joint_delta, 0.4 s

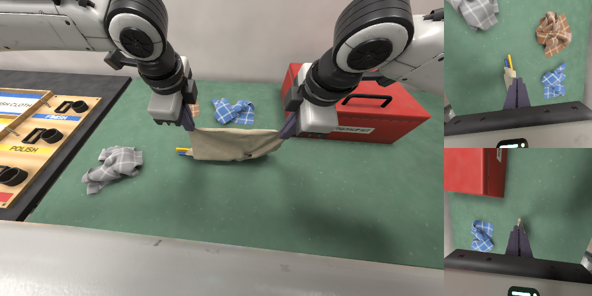R joints 88 39 -74 121 80 -101 -10, 431 -133 953, 27 0 -96, -96 1 -27, 2. L joints 108 39 -97 120 89 -84 -10, 435 128 952, 27 -1 -96, 96 -2 27, 2. Torso joints 309. Base. Head 6 54. Camera 142 7 1268, 58 6 -81, 10 -99 0

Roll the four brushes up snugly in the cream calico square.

R522492502469448510467498 L512495506471450509482498 B500500500
